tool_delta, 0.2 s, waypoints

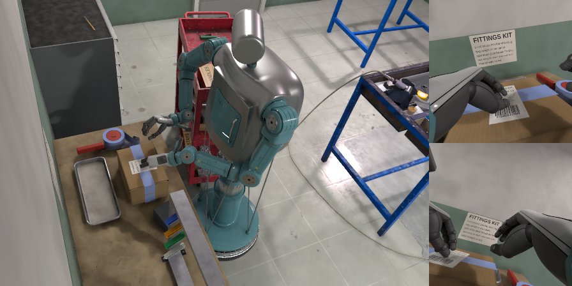R -166 1331 1238, -58 44 -69, -59 -81 -2, 17, tips 15 31 125, 21 63 126, 4 63 125. L -161 1383 1113, -51 77 38, 80 27 53, 8, tips 16 -36 124, 22 -59 125, 4 -59 125. Base. Camera 1526, 8 73 67, 99 -11 0

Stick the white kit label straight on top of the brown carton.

R500500500t500500500i500500500m500500500 L500500500500500500502t499502500 B500500500
